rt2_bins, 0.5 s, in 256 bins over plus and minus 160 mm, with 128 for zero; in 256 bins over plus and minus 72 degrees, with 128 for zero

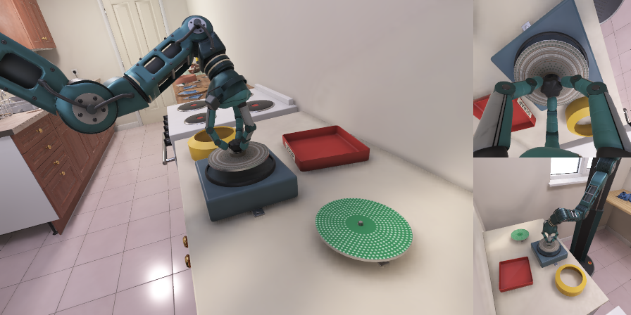R 496 -244 1031, 0 1 -100, 28 96 1, 36, tips 0 -26 153, 22 13 153, -23 13 152. Base. Camera 39 -554 1263, 74 51 -45, 50 -85 -15

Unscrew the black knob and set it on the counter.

0 128 128 128 128 128 127 228 128 136 125 118 122 123 137 122 124 128 128 128
